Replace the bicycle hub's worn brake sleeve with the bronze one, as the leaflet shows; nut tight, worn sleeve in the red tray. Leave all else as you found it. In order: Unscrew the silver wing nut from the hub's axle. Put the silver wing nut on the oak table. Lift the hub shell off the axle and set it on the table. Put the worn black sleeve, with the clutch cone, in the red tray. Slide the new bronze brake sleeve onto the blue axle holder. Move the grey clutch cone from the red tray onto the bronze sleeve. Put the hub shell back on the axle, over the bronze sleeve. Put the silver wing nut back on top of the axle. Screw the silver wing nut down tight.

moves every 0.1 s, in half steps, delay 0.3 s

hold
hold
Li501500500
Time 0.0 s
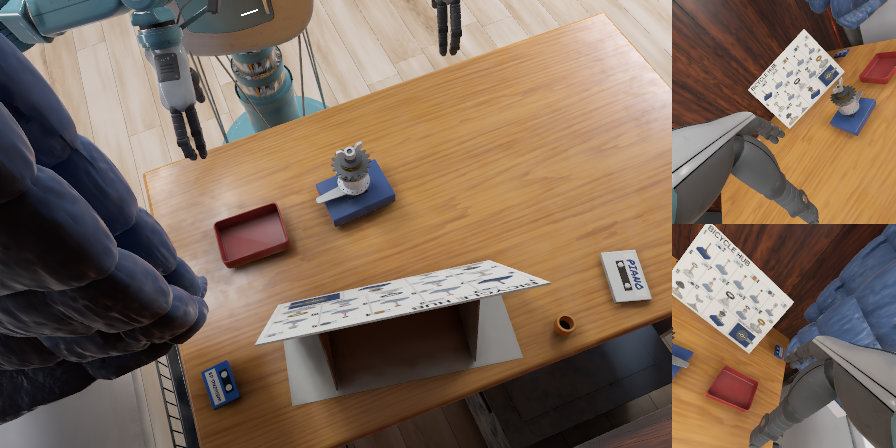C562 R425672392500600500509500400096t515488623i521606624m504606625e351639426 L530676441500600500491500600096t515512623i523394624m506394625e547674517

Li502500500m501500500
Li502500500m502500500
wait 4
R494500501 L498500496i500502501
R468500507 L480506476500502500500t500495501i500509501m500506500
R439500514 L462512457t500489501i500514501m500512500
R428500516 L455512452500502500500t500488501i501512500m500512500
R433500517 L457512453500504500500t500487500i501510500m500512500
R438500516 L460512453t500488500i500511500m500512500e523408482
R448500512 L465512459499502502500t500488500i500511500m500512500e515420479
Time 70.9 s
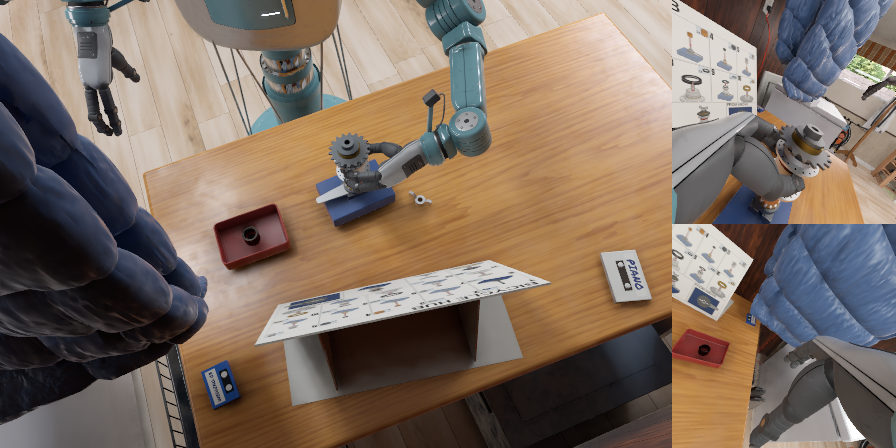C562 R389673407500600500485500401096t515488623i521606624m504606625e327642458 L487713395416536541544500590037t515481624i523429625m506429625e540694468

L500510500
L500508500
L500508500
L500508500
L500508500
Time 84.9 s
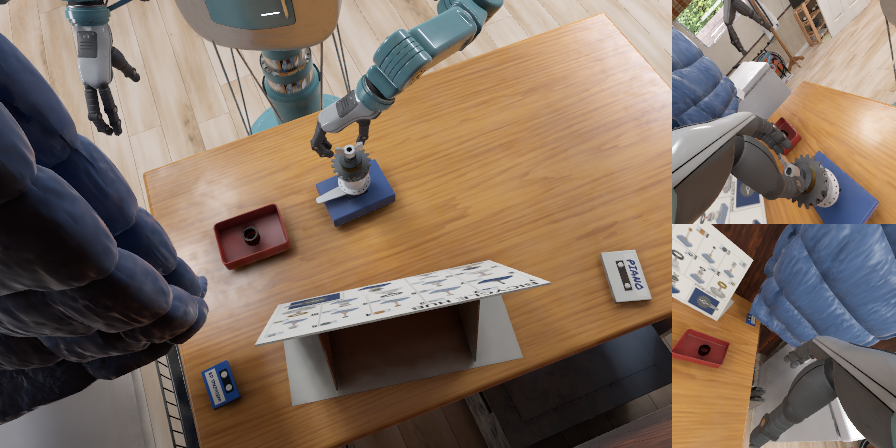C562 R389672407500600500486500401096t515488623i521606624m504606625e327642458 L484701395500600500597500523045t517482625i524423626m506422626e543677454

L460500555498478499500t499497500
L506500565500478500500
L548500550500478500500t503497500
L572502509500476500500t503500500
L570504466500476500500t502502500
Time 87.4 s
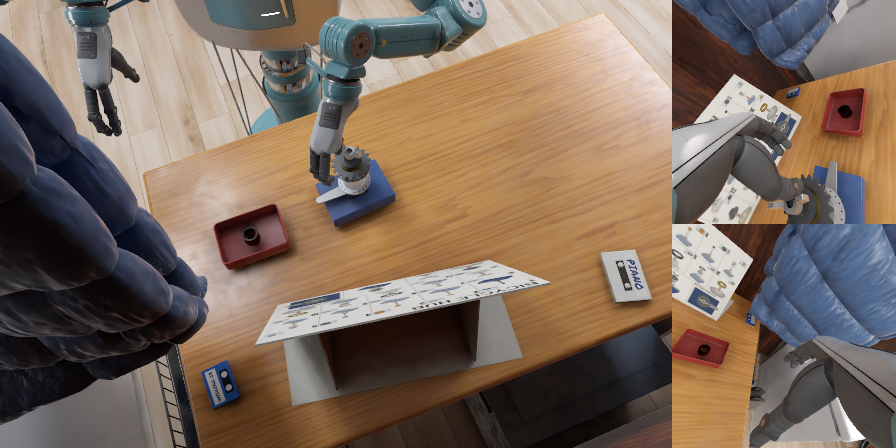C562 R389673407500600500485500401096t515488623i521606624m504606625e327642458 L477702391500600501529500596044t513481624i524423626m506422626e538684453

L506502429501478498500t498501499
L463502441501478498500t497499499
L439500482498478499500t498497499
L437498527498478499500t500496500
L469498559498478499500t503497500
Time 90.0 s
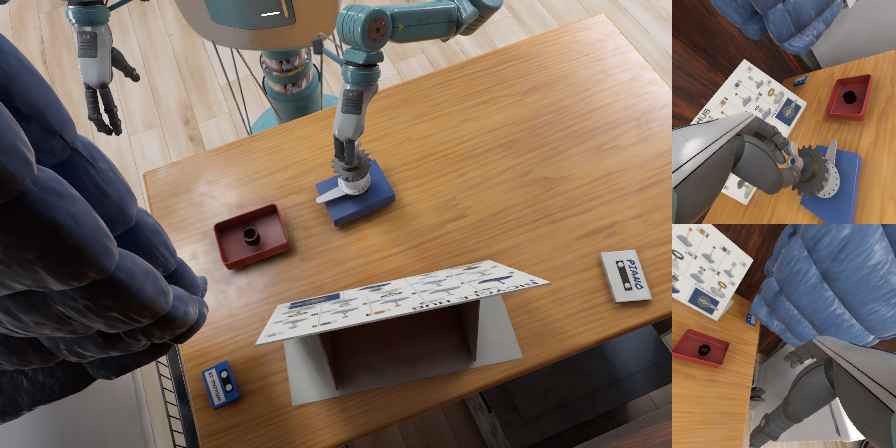C562 R389672407500600500486500401096t515488623i521606624m504606625e327642458 L486703396501600501527499596011t518466622i523437624m506443620e546681461

L497500493500558500500t498478491i499518494m500499502
L496500495500556500500t497484494i499515496m500495503
L495502497500552500500t495490497i499511497m500493504
L497502498502548501500t493495499i499508498m501492504
L496502499502544501500t492497499i500507498m501493503
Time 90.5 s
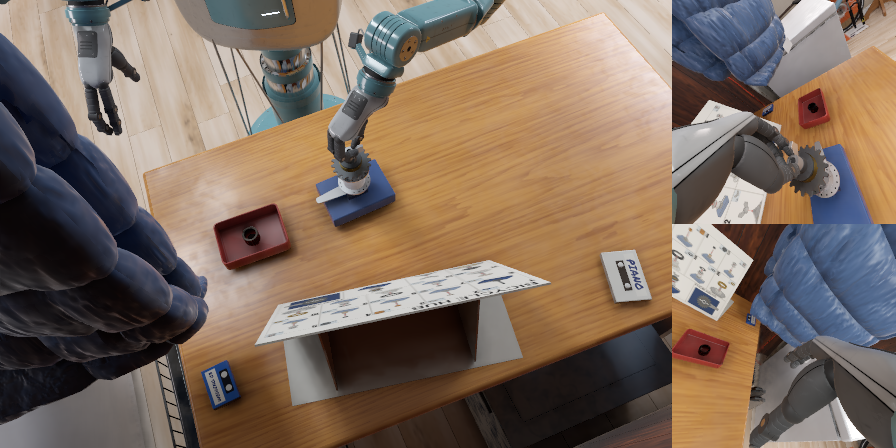C562 R389672407500600500485500401096t515488623i521606624m504606625e327642458 L486703395500600500571500570006t518465622i523437625m505451618e550677461

L497502501500536500500t492498500i500505499m500495502
L497502501500526500500t492499499m500496501
L499502502502518501500t491496499m500499500
L500500500500498500500t494495499
Lt494496499i501506498
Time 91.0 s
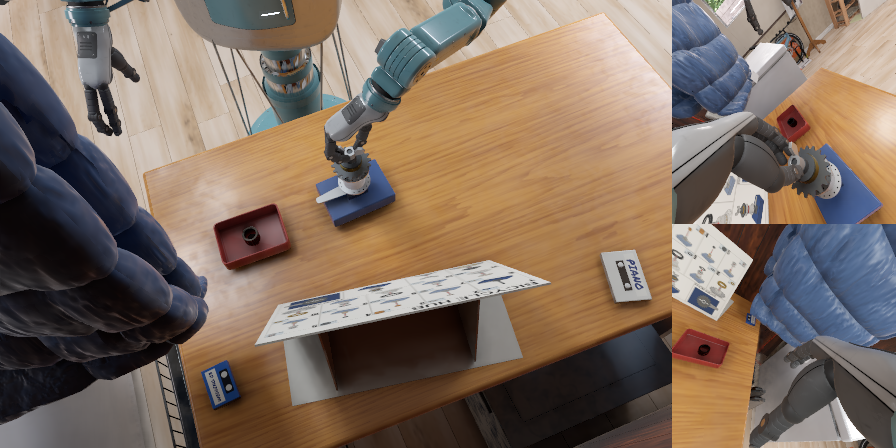C562 R389673407500600500485500401096t515488623i521606624m504606625e327642458 L486703394500600500593500537015t521469624i523436626m506441624e547677457

hold
Lt494495498i500507498m500501500
Lt494494499
Lt495494499i500506499m500501500
L502500501500498500500t498498500i500502500
L500500500500494500500t500501500i500499500m500499500
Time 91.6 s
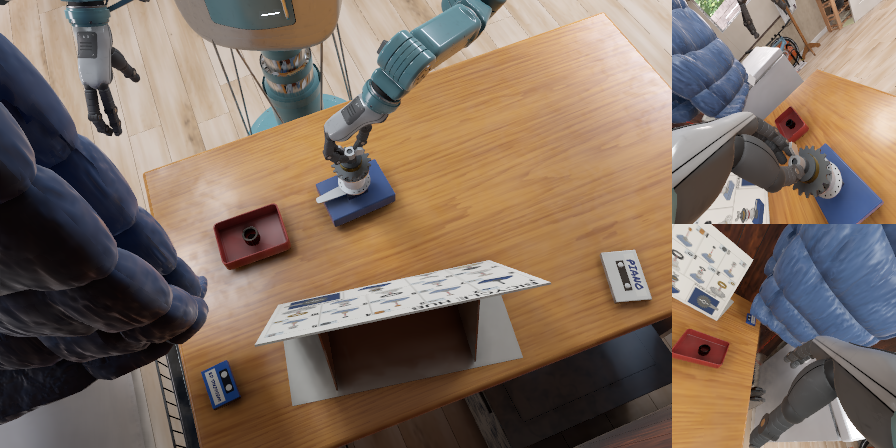C562 R389673407500600500485500401096t515488623i521606624m504606625e327642458 L486703394500600500594500535015t522469624i523437626m506440624e546677456

L499500502502492501500t500502500m500497500
L499500502501492503500t499503500i500498499m500497500
L500500500500490500500t499503500i500497500m500496500
L500498500500490500500t499506500i500493500m500494500
L500478500500492500500t496511500i501487500m500488501
L502456501500494500500t495515500i501485499m500484501
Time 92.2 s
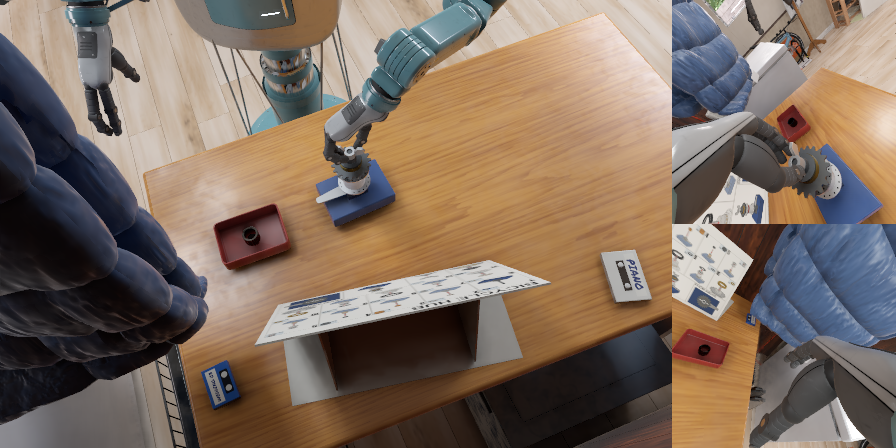C562 R389673407500600500485500401096t515488623i521606624m504606625e327642458 L486703394500600500591500541019t522471624i523436626m506438624e547677457

L515444506500494500500t495514500i501487499m500485501
L532446513500494500500i500493500
L556450522500492500500t498504500m500495500
L573458529500490500500m500498500
L571466527500492500500
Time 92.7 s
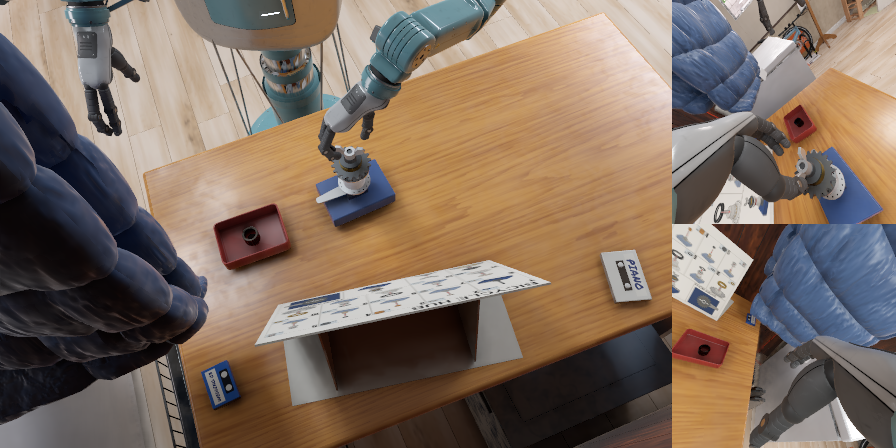C562 R389673407500600500485500401096t515488623i521606624m504606625e327642458 L487695395500600500588500547052t517486624i524418625m506420625e548674457

L558474521500494500500
L534484511
hold
L502500501
hold
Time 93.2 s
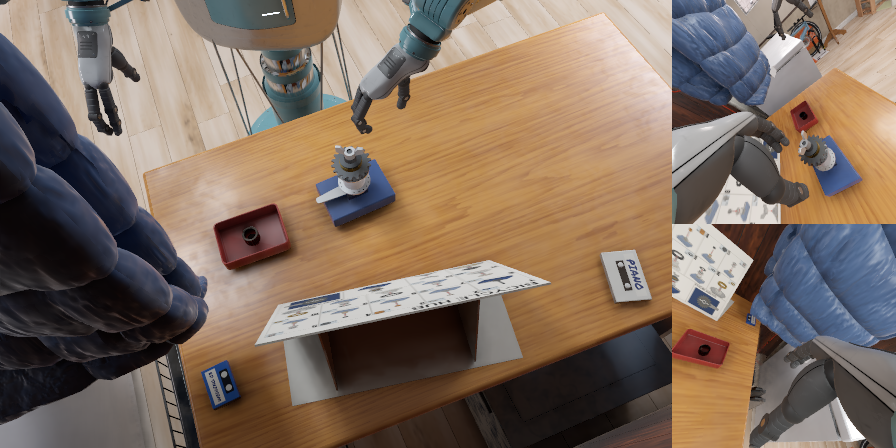C562 R389672407500600500486500401096t515488623i521606624m504606625e327642458 L503684401500600500585500553060t516491624i523416625m506416625e559664468

hold
hold
hold
hold
hold
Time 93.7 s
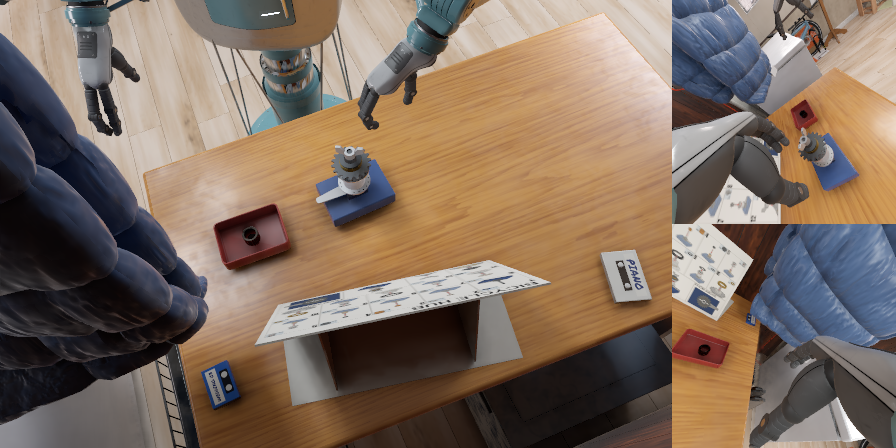C562 R389672407500600500485500401096t515488623i521606624m504606625e327642458 L505684402500600500584500554060t516491624i523416625m506416625e560663469

hold
hold
hold
hold
hold
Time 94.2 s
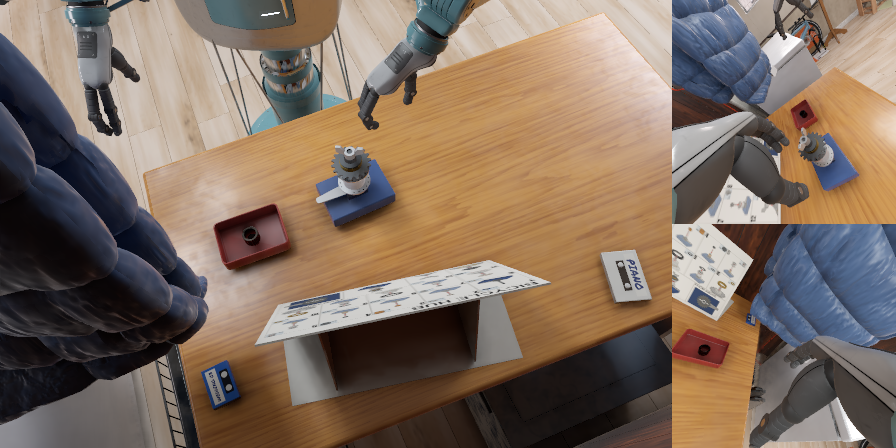C562 R389672407500600500485500401096t515488623i521606624m504606625e327642458 L505684402500600500584500554060t516491624i523416625m506416625e560663469

done
